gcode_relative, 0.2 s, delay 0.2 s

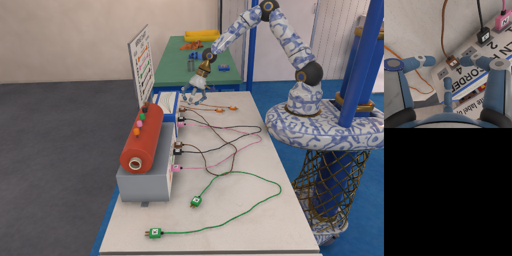R 586 -116 930, 41 18 -89, 83 33 45, 51, tips 0 -34 135, 29 17 134, -29 17 134. Base. Camera 541 1116 1500, 3 -86 -50, -100 -1 -4

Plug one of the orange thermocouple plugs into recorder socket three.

G91 G1 X-7.4 Y-2.2 Z2.6 A-0.2 B-0.1 C7.6 S38.0
M100 (thumb) 0.0 1.8 1.2
M100 (index) -3.4 -1.7 0.6
M100 (middle) 4.2 -2.7 0.1
